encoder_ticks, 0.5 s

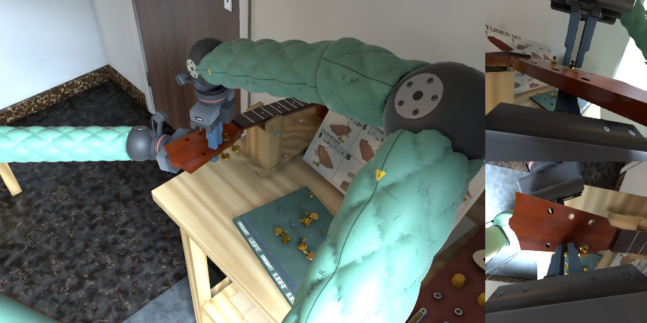R joints 131 11 -123 98 -49 67 155, 710 108 1026, -1 0 -100, 100 1 -1, 9. L joints 81 60 -93 113 19 38 -118, 710 118 973, 6 -98 17, -100 -6 0, 0. Torso joints 517. Base. Camera 73 -295 1719, 62 33 -71, 46 -89 -1
3544,2172,651,3162,1488,2810,3816,9,2971,2734,987,3331,2266,2480,710,0,517,0,0,2048

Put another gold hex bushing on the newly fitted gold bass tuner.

3471,2210,742,3164,1397,2881,3314,24,2965,2733,995,3332,2275,2483,702,0,518,0,0,2048
